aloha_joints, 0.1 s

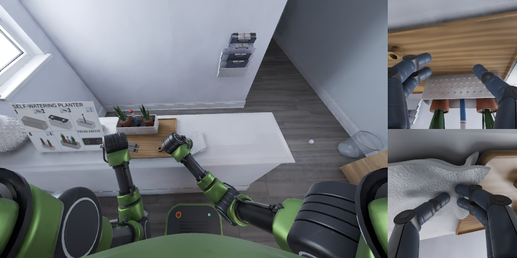R joints -46 10 100 -38 -108 -59, 478 78 21, 34 24 -91, -20 96 18, 7, tips 0 -12 144, 12 12 145, -12 13 146. L joints 16 -9 134 -27 -89 -119, 439 351 98, 32 -7 -94, 21 98 0, 60, tips 0 39 145, 12 -38 147, -12 -38 147. Torso joints 677. Base. Head 0 56. Camera 103 1 771, 56 0 -83, 0 -100 0
[0.276, -0.157, 2.341, -0.465, -1.556, -2.080, 0.48, 0.000, 0.039, 0.145, 0.012, -0.038, 0.147, -0.012, -0.038, 0.147, -0.797, 0.177, 1.738, -0.663, -1.888, -1.028, 0.06, 0.000, -0.012, 0.144, 0.012, 0.012, 0.145, -0.012, 0.013, 0.146, 0.677, 0.000, 0.000, 0.000, -0.001, 0.977]

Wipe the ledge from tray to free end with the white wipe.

[0.275, -0.154, 2.339, -0.465, -1.557, -2.080, 0.48, 0.000, 0.039, 0.145, 0.012, -0.038, 0.147, -0.012, -0.038, 0.147, -0.896, 0.044, 1.868, -0.676, -1.899, -0.908, 0.09, 0.000, -0.014, 0.145, 0.012, 0.014, 0.147, -0.012, 0.013, 0.146, 0.677, 0.000, 0.000, 0.000, -0.003, 0.977]
